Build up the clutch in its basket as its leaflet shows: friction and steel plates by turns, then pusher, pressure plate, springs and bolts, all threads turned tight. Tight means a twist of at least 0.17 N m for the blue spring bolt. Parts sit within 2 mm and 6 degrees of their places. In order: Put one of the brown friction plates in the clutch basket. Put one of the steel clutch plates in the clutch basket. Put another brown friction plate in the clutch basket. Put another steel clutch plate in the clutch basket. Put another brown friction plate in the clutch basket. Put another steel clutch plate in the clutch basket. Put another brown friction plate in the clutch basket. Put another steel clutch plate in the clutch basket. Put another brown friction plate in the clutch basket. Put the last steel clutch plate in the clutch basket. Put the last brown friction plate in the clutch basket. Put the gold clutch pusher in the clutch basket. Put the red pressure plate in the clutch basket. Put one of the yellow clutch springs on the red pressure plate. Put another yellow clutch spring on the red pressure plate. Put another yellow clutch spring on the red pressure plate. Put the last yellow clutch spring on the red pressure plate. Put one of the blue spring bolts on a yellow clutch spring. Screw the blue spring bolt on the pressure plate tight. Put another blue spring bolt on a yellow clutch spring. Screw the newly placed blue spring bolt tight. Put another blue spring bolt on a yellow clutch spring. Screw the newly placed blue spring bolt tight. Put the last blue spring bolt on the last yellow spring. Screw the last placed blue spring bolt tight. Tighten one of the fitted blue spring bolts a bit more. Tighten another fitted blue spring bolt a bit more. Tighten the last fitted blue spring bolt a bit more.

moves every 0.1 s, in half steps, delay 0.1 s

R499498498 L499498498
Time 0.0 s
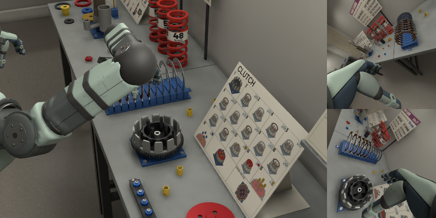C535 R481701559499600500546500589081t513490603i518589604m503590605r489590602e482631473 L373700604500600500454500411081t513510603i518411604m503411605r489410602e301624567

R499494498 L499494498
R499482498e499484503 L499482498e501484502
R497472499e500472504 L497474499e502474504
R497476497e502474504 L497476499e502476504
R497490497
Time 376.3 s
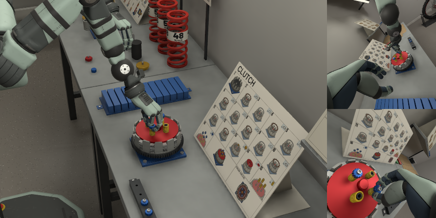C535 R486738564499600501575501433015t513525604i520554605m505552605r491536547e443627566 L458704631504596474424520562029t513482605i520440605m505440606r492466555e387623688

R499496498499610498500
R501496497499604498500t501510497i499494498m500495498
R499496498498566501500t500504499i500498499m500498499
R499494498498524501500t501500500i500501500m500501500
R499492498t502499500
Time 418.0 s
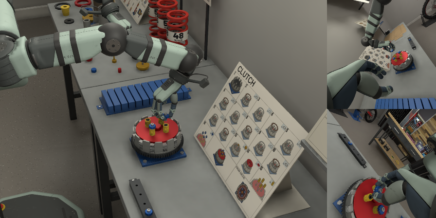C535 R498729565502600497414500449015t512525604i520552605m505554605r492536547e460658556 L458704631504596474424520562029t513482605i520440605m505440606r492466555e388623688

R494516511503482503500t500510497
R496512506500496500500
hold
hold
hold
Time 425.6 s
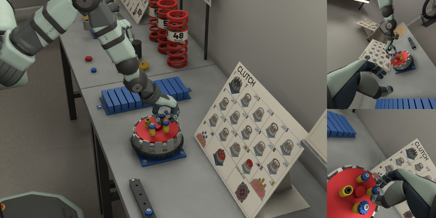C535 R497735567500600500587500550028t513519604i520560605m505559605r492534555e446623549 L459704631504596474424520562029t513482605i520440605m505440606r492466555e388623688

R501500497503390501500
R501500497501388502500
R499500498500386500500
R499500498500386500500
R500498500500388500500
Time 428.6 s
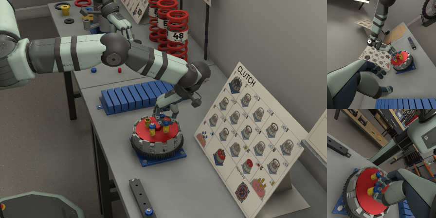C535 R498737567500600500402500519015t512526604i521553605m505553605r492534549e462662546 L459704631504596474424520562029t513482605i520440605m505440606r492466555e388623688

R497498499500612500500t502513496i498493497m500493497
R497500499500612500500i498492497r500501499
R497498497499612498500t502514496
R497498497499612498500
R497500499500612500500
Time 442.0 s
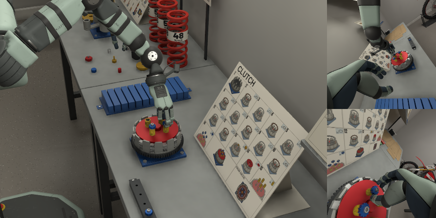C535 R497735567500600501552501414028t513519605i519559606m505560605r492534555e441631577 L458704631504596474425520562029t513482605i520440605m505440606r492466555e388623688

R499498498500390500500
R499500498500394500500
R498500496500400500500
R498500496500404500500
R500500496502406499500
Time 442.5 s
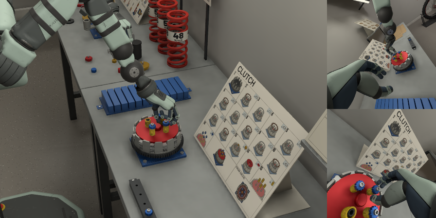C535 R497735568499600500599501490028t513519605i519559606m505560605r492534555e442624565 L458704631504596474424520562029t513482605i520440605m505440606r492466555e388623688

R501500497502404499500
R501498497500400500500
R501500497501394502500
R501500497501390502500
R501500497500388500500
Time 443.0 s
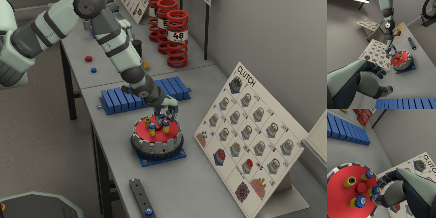C535 R497735567500600500567500575028t513519605i519559606m505560605r492534555e449627542 L458704631504596474424520562029t513482605i520440605m505440606r492466555e388623688

R501500497500386500500
R499500498501386502500
R498500501501388502500
R498500501500388500500
R496500500500392500500
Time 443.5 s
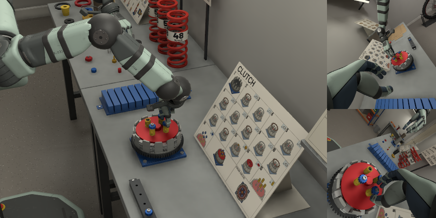C535 R497735567500600501464499593028t513519605i519559606m505560605r492534555e458646537 L459704631504596474424520562029t513482605i520440605m505440606r492466555e388623688

R498498496497396499500e514592503
R500498496497396499500
R494498502500392500500e503550553
R493504503500388500500e500516572
R493504503497386499500t500504500i500497500m500498500e496492580
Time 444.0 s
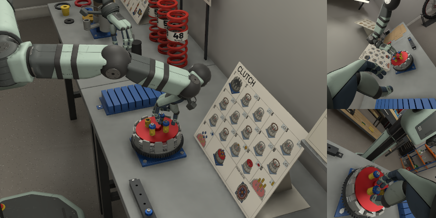C535 R498736567501600501401500516028t513519605i519559606m505560605r492534555e462668542 L459704630504596474424520562029t513482605i520440605m505440606r492466555e388623688

R496504502497388499500t500506500i500494500m500495500e490488583
R496504502497400499500t500506500
R496500500500440500500t500505500i500495500m500495500
R497498499500482500500t500503499i500498499m500499499
Rt500508497i500495498m500498498r500500499
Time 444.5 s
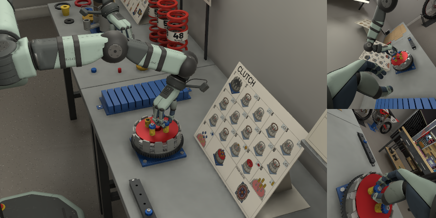C535 R497737568500600500427500432018t513524605i520555606m505555605r492534555e460667560 L458704631504596474424520562029t513482605i520440605m505440606r492466555e388623688

Rt501510497i499494498m500497498r500500497
R496498500500510500500
R497498497500550500500
R497500497500588500500r500500498
R497498497500602500500i499494498r500500498
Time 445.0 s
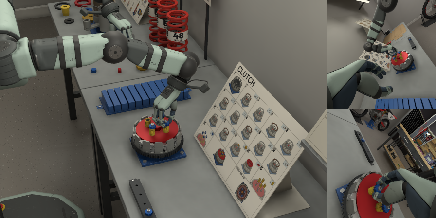C535 R498738568500600500417500444016t512526604i520555605m505554604r492534553e460666557 L459704631504596474424520562029t513482605i520440605m505440606r492466555e388623688

R497498497499604498500t502510497i499493498m500496499r500500498
R495500498499604498500t502509497i499494498m500497499r500500498
R495498498502604499500t503511497m500496499r500500498
R497498497502604499500t503513496i499493498r500500498
R497498497500604500500t503514495m500495498r500501498
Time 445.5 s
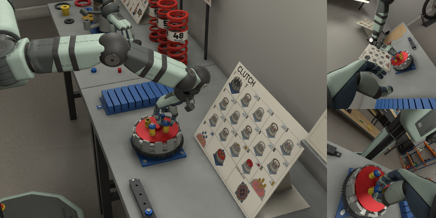C535 R498738567500600500413500549015t512526604i520554605m505554604r492534549e461655537 L459704631504596474424520562029t513482605i520440605m505440606r492466555e388623688

R495498498500606500500
R496500500500604500500
R496498500500604500500r500501499
R495498498499604498500
R496500500499604498500
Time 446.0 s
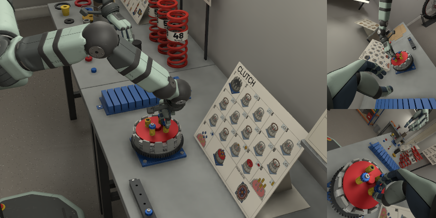C535 R497738567499600500485500599015t512526604i520554605m505554604r492535548e455642525 L459704631504596474424520562029t513482605i520440605m505440606r492466555e388623688

R496498500499604498500
R496498500499606498500
R496500500499604498500
R497498499499600498500
R497498499500596500500t504513496i498492497r499501500
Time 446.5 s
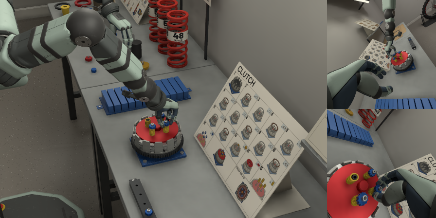C535 R497738567500600500581500558015t512527603i520554605m505554604r492535547e449631524 L459704631504596474424520562029t513482605i520440605m505440606r492466555e388623688

R497498499499594498500
R498498501499592498500
R498498501500596500500
R500496500500602500500t501511497i499491498m500496499
R499496498499606498500t501513496
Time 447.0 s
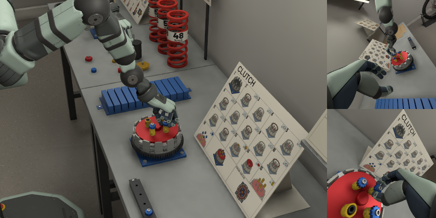C535 R497738567499600501598501481015t514527604i520555605m505554604r491536547e451630545 L459704631504596474424520562029t513482605i520440605m505440606r492466555e388623688

R499496498499606498500
R501496497497606499500t501511497i499493498m500497499
R500498496498606501500t501509497i499494498m500498499
R498496496500578500500t501505499i499497500m500499500
R498494496499534498500t501501500i500501500m500501500
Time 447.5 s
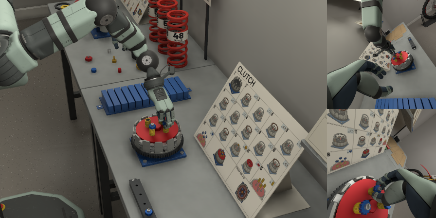C535 R497738568500600500535500407015t513525604i520554605m505553604r491536547e453642565 L458704631504596474424520562029t513482605i520440605m505440606r492466555e388623688

R498494496t501500500
R497494497t501500500i500501500
R498494496t500500499i500501500m500501500
R499496498t500500499i500502500m500502500
R499494498501470502500t500497499i500504500m500504500
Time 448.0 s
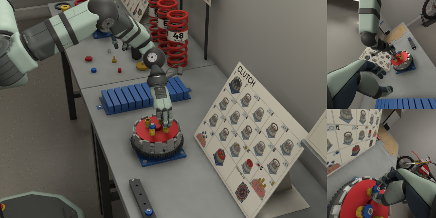C535 R497737567500600500521500402020t513523604i520555605m505555604r491536547e453644567 L458704631504596474424520562029t513482605i520440605m505440606r492466555e388623688

R499492498501424502500m500503500
R497494497502398499500
R495498498502392499500t500499501r500499504
R497502497500394500500t499499501m500501501r501498505
R499506498500398500500r501498506
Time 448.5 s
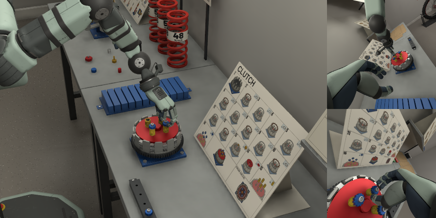C535 R497736567500600500579500439026t513520604i520559606m505558605r491536548e450632557 L458704631504596474425520562029t513482605i520440605m505440606r492466555e388623688

R499510498501400502500m500501501r500499504
R497510499501404502500m500501500r500499503
R499506498502414499500r500500502
R499502498501448497500
R499500498501482497500
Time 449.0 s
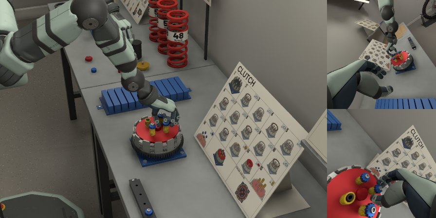C535 R497738567500600500595500530028t512519605i520559606m505560605r492534555e450629530 L459704630504596474424520562029t513482605i520440605m505440606r492466555e388623688

hold
hold
R500498500
hold
R497496499502502499500
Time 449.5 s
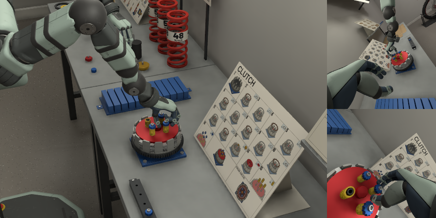C535 R497738567501600500594499534028t512519605i520559606m505560605r492534555e450630529 L459704631504596474424520562029t513482605i520440605m505440606r492466555e388623688

R498494501502506495500
R498492501501508493500
hold
Rt500504500i500496500m500496500
Rt500508500i500494500m500493500
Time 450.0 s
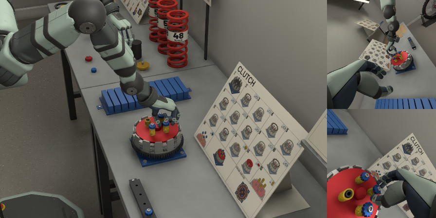C535 R497737567504600501595496530028t512519605i520559606m505560605r492534555e449629530 L459704631504596474424520562029t513482605i520440605m505440606r492466555e388623688

Rt500506500i500494500m500490500
Rt500505500i500494500m500495500
Rt500501499i499497499m500499499
Rt501512496i499493498m500496497r500500499
Rt502522492i498489496m500491495r500500497
hold
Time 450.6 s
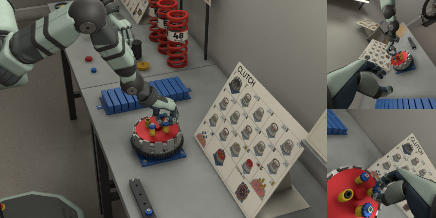C535 R497737567504600501595496530015t512526604i521554606m505553605r492534555e449629530 L459704631504596474424520562029t513482605i520440605m505440606r492466555e388623688

Rt502519493
Rr500500498
R498498501500504500500r500500498
R498498501500512500500r500500498
R498498501499518498500
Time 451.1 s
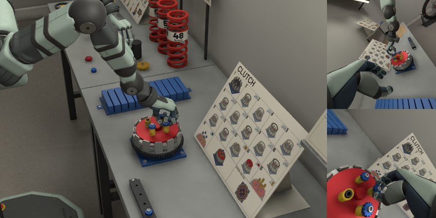C535 R497737567504600501596496528014t512527604i521554606m505553605r492534551e449629530 L459704631504596474424520562029t513482605i520440605m505440606r492466555e388623688

R498498501499518498500t503518493r500500498
R498498501500518500500
R497498499500520500500
R497498499500520500500t505520493i498489496m499490496r500501498
R498498501500518500500
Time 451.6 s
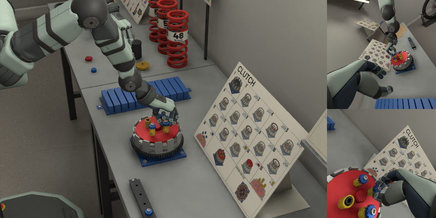C535 R497737567504600501599496511014t511527604i521553606m505553605r492534549e450629536 L459704631504596474424520562029t513482605i520440605m505440606r492466555e388623688

R498498501499518498500
R497496499499520498500
R497496499500516500500i497489496r500501500
hold
Rt505522492i497487496
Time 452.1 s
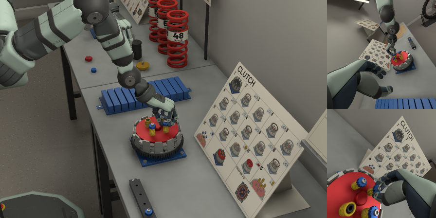C535 R497737567504600500600496494014t512527604i521553605m504552605r492535547e450629543 L459704631504596474424520562029t513482605i520440605m505440606r492466555e388623688

Rt505524490i497486495m500489495
Rt505526488i497485494m500488495
R500498500i497484494
R500498500500502500500
R498498501500506500500
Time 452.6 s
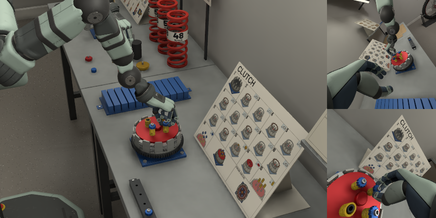C535 R497737567504600500600496493013t512527604i520553605m504552605r492536547e450629543 L458704631504596474424520562029t513482605i520440605m505440606r492466555e388623688

R498498501500512500500
R498496501500516500500
R498496501499516498500
R500498500499514498500
R499498498500516500500
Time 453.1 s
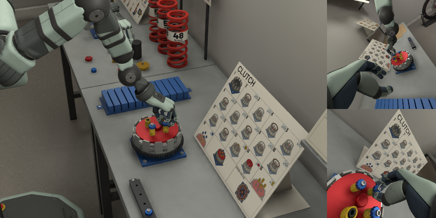C535 R497737567505600499598495483013t512527604i520553605m504552605r492536547e450629547 L459704631504596474424520562029t513482605i520440605m505440606r492466555e388623688

R499496498500516500500
R499496498500516500500
R497498499500516500500
R497496499500514500500
R500496500500514500500
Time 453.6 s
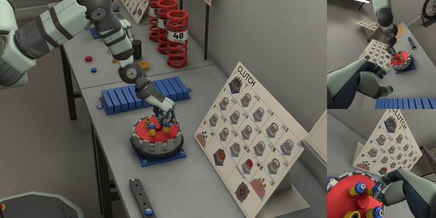C535 R497737567504600499595496468013t512527604i520553605m504552605r492536547e450630552 L459704631504596474424520562029t513482605i520440605m505440606r492466555e388623688

R499498498499514498500
R497496499499510498500
hold
hold
hold
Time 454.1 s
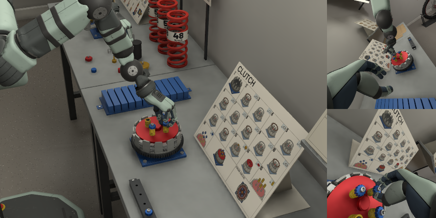C535 R497737568504600498591495460013t511527604i520553605m504552605r492536547e450631555 L459704631504596474424520562029t513482605i520440605m505440606r492466555e388623688

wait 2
R499496498t508526488
hold
R501494497
R501494497500500500500
hold
R500496500
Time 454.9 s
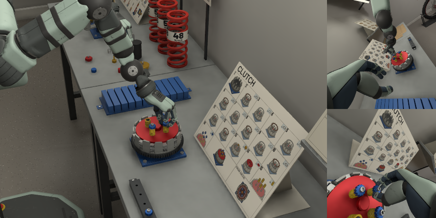C535 R497737567504600498592496460013t512526604i520553605m504551605r492536547e450631554 L459704631504596474424520562029t513482605i520440605m505440606r492466555e388623688

R500496500500504500500
R500494500500510500500
R500494500499516498500
R500496500501516497500
R500494500502516499500
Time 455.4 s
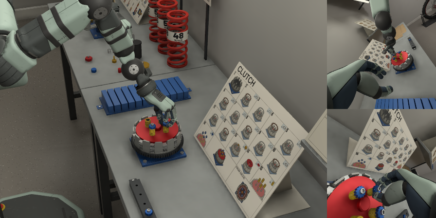C535 R497737567504600497588495452013t512526604i520553605m504551605r492536547e451632557 L459704631504596474424520562029t513482605i520440605m505440606r492466555e388623688

R500494500500516500500
R500496500499516498500
R500494500499516498500
R499494498500516500500
R499496498500516500500
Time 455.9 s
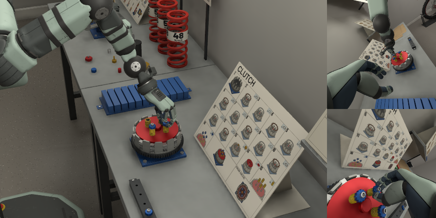C535 R497737568503600497580496440013t511526604i520553605m504551605r492536547e451634559 L459704631504596474424520562029t513482605i520440605m505440606r492466555e388623688

R499494498500516500500
R500494500499516498500
R500496500499514498500
hold
hold
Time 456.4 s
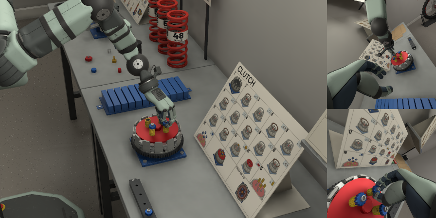C535 R497737567503600496572495431013t510526604i520553605m504551605r492536547e451635562 L458704631504596474424520562029t513482605i520440605m505440606r492466555e388623688

hold
R500494500502504499500
R500496500502510499500
R502496499500512500500
R500494500500510500500t510527488m500491495
R500496500500512500500
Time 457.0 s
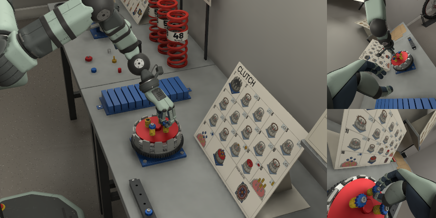C535 R497737567502600496568495427013t510526604i520552605m504550605r492536547e451636562 L458704631504596474424520562029t513482605i520440605m505440606r492466555e388623688

R500496500499512498500
R500494500501512497500
R503496501502512499500
R502496499500510500500
R500496500500510500500
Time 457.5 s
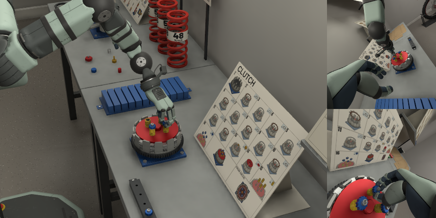C535 R497737568502600496560495420013t511526604i520552605m504551605r492536547e451638564 L458704631504596474424520562029t513482605i520440605m505440606r492466555e388623688

R500496500500512500500
R500496500500512500500
hold
R499496498
hold
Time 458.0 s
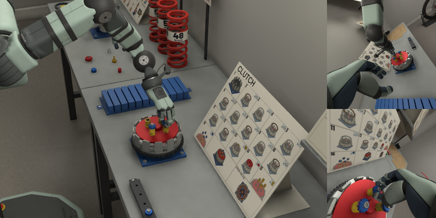C535 R497737568501600496554495416013t511526604i520552605m504552605r492536547e451639565 L459704631504596474424520562029t513482605i520440605m505440606r492466555e388623688

Rt510527488m500489495
hold
R499496498499504498500
R499496498499508498500
R501496497500510500500
R501496497500508500500
R499496498500508500500
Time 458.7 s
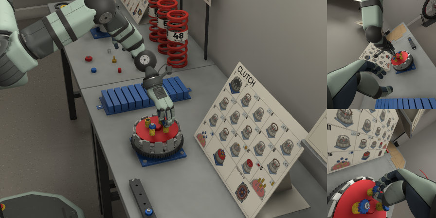C535 R497737568501600495550495413013t511526604i520552605m504552605r492536547e452640566 L458704631504596474424520562029t513482605i520440605m505440606r492466555e388623688

R499496498499508498500
hold
R499496498500502500500
hold
hold
R499496498500506500500
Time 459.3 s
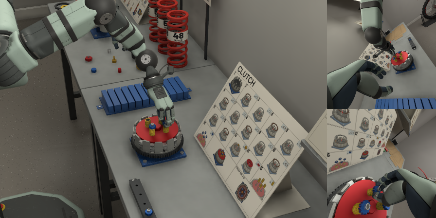C535 R497737568501600495547495412013t511526604i520552605m504552605r492536547e452641567 L458704631504596474424520562029t513482605i520440605m505440606r492466555e388623688

R499496498500510500500
R499496498499510498500t511527488i497485494
R499496498499510498500
R499496498500510500500
R499496498502510499500
